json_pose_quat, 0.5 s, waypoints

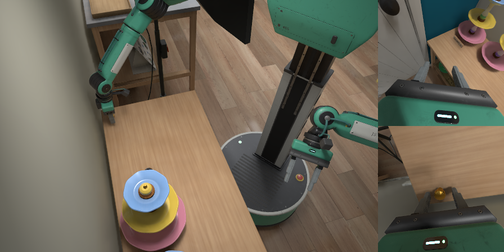R 509 -625 34, -1 -1 -100, 57 82 -1, 56. L 437 194 260, 70 17 -70, 23 -97 -1, 59. Base. Camera 956 170 1051, -48 -37 -79, -62 79 1
{"right": {"position": [0.509, -0.625, 0.034], "rotation": [0.003, -0.298, -0.955, 0.005], "gripper": 0.056}, "left": {"position": [0.437, 0.194, 0.260], "rotation": [0.048, -0.915, -0.105, -0.387], "gripper": 0.059}, "base": [0.000, 0.000, 0.000]}

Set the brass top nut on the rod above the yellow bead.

{"right": {"position": [0.510, -0.626, 0.033], "rotation": [0.002, -0.298, -0.955, 0.006], "gripper": 0.016}, "left": {"position": [0.436, 0.194, 0.260]}}
